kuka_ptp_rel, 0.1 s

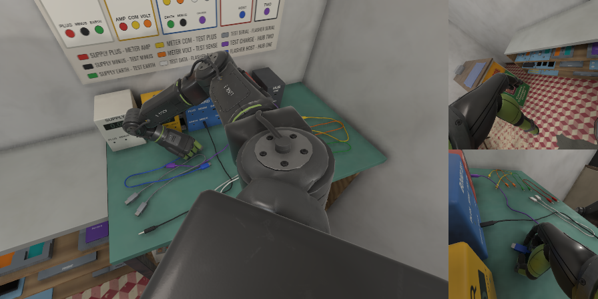R joints 78 55 -112 76 -95 101 33, 363 -489 -4, 0 -44 -90, -100 0 0, 13, tips 18 28 106, 17 67 107, 6 43 74, -10 40 66, -22 39 59. L joints 109 96 -86 142 81 -80 46, 332 328 258, 0 0 -100, -100 0 0, 96, tips 15 12 123, 21 -106 124, 4 -106 125, -13 -107 122, -28 -104 102. Torso joints 463. Base. Head -67 50. Camera 51 -69 578, 26 -60 -76, -92 -39 0

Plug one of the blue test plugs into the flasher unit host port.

R: GRIP(7.6)
R: SET_thumb({thumb_x 0.0, thumb_y 2.5, thumb_z 0.0})
R: SET_index({index_x 0.0, index_y -2.0, index_z 0.0})
